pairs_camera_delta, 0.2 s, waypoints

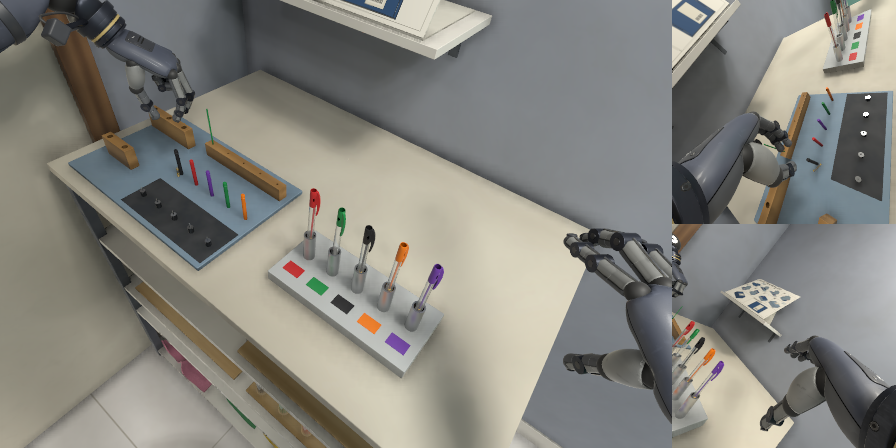R 232 76 385, -10 -7 99, 1 -100 -7, 96, tips 15 -12 123, 21 106 124, 4 106 125, -13 107 122, -28 104 102. L -303 -198 715, -8 69 72, -99 3 -14, 22, tips 15 -28 124, 23 -65 125, 6 -65 125, -10 -40 66, -21 -39 60. Base. Camera 553, 8 -68 -72

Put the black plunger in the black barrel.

R: position x=+0 y=+0 z=+0 thumb thumb_x=+0 thumb_y=+0 thumb_z=+0 index index_x=+0 index_y=+0 index_z=+0 middle middle_x=+0 middle_y=+0 middle_z=+0 ring ring_x=+0 ring_y=+0 ring_z=+0 little little_x=+0 little_y=+0 little_z=+0 | L: position x=-3 y=+25 z=+26 rotation rx=+0.6 ry=-0.6 rz=+0.0 grip=+1 thumb thumb_x=+0 thumb_y=+0 thumb_z=+0 middle middle_x=+0 middle_y=+0 middle_z=+0 ring ring_x=+0 ring_y=+0 ring_z=+0 little little_x=+0 little_y=+0 little_z=+0 | base forward=+0 left=+0 turn_left=+0.0
